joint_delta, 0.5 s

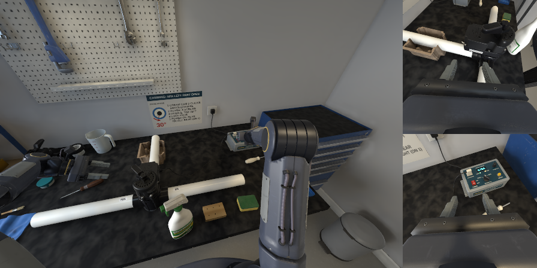R joints -12 34 -42 90 64 10 115, 645 -415 217, 74 -20 -64, -26 -97 -1, 59. L joints 34 44 12 61 27 85 68, 564 319 214, 14 -81 -57, -99 -17 0, 60. Torso joints 576. Base. Camera 58 -19 744, 78 -18 -61, -23 -97 0

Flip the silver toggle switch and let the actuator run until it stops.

done
